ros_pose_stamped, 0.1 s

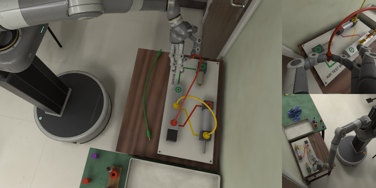R 805 199 141, 56 -45 -69, -59 -81 5, 9, tips 0 -18 158, 30 94 176, 0 14 160, -30 94 176. Camera 715 -340 1008, -11 33 -94, 97 23 -3
pose: {position: {x: 0.8053, y: 0.1986, z: 0.1408}, orientation: {x: 0.878, y: -0.277, z: 0.365, w: 0.142}}
gripper: {position: 0.0088}
thumb: {thumb_x: 0.0000, thumb_y: -0.0178, thumb_z: 0.1578}
index: {index_x: 0.0303, index_y: 0.0942, index_z: 0.1762}
middle: {middle_x: 0.0000, middle_y: 0.0143, middle_z: 0.1600}
ring: {ring_x: -0.0303, ring_y: 0.0945, ring_z: 0.1763}

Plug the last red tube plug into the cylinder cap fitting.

pose: {position: {x: 0.8458, y: 0.1887, z: 0.1408}, orientation: {x: 0.854, y: -0.245, z: 0.437, w: 0.144}}
gripper: {position: 0.0000}
thumb: {thumb_x: 0.0000, thumb_y: -0.0002, thumb_z: 0.1463}
index: {index_x: 0.0303, index_y: 0.0944, index_z: 0.1759}
middle: {middle_x: 0.0000, middle_y: -0.0137, middle_z: 0.1405}
ring: {ring_x: -0.0303, ring_y: 0.0946, ring_z: 0.1762}
